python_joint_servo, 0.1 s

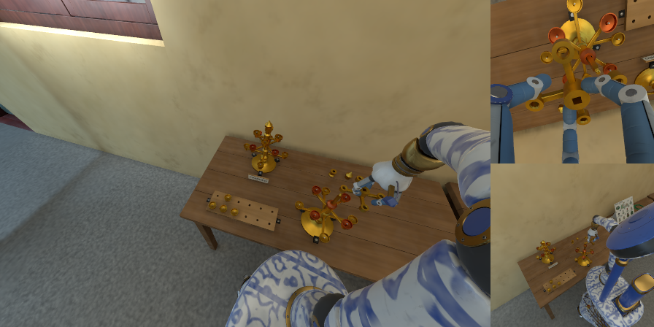R joints -29 5 -41 114 11 60 -73, 434 -36 337, 7 10 -99, 56 82 12, 39, tips 0 -37 147, 22 8 144, -21 8 144. Torso joints 545. Base. Camera 8 185 828, 57 28 -78, 44 -90 0
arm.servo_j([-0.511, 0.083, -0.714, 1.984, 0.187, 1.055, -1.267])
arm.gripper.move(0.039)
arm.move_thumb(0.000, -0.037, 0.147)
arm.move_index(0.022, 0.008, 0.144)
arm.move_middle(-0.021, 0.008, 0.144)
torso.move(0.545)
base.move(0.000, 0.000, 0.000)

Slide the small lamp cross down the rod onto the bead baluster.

arm.servo_j([-0.561, 0.068, -0.668, 1.996, 0.177, 1.044, -1.166])
arm.gripper.move(0.024)
arm.move_index(0.007, 0.005, 0.138)
arm.move_middle(-0.007, 0.006, 0.138)
